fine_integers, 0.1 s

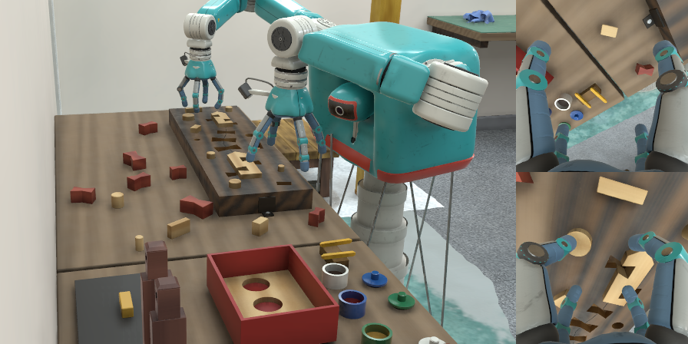R 360 -399 92, -1 -1 -100, -85 53 1, 76, tips 0 -44 123, 45 0 123, 0 45 123, -45 0 123. L 417 282 183, 0 0 -100, 0 -100 0, 126, tips 0 73 123, 73 0 123, 0 -73 123, -73 0 123. Base. Camera 938 1355 599, -37 -86 -36, -92 39 3
35994,-39871,9167,15122,-27381,-22,7601,0,-4427,12334,4503,0,12266,0,4514,12275,-4541,0,12341,41738,28230,18307,31389,0,18,12610,0,7272,12312,7278,0,12309,0,-7278,12309,-7277,0,12310,0,0,0

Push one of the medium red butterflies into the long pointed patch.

39852,-41802,9172,18783,-24999,-21,7640,0,-4424,12339,4501,0,12269,0,4523,12280,-4474,0,12343,41750,28229,18306,31391,-7,-8,12610,0,7272,12312,7279,0,12309,0,-7280,12308,-7279,0,12309,11,0,-1
